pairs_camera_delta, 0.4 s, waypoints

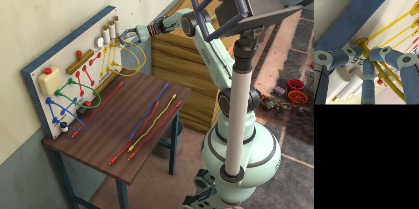R -188 -342 1620, -95 30 3, 25 83 -50, 10, tips 0 -16 146, 8 8 145, -8 9 145. Base. Camera 1948, 1 -72 -70

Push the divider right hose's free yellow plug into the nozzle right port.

position x=-2 y=+0 z=+1 rotation rx=+0.1 ry=+0.3 rz=+0.3 grip=+14 thumb thumb_x=+0 thumb_y=-2 thumb_z=+0 index index_x=+11 index_y=+1 index_z=+3 middle middle_x=-11 middle_y=+0 middle_z=+2 | base forward=+0 left=+0 turn_left=+0.0
